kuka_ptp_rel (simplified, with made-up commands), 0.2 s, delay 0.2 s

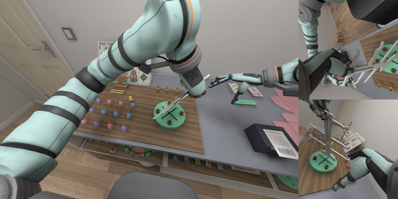R joints 52 81 -29 109 134 -67 7, 472 -224 231, -6 32 -94, 64 74 21, 81, tips 13 -10 103, 20 89 104, 6 90 105. L joints 91 25 -38 111 119 -114 -13, 395 -70 304, 67 -14 -73, 59 70 40, 1, tips 12 -33 104, 20 -46 105, 5 -46 105. Torso joints 244. Base. Head 10 41. Camera 142 12 518, 66 13 -74, 16 -99 -2

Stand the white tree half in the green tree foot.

R: PTP_REL {A1 -0.07, A2 0.02, A3 0.04, A4 -0.03, A5 0.06, A6 0.00, A7 -0.08}
L: PTP_REL {A1 -0.65, A2 -0.30, A3 -0.41, A4 0.14, A5 -0.75, A6 0.14, A7 -0.44}
L: GRIP(0.0)
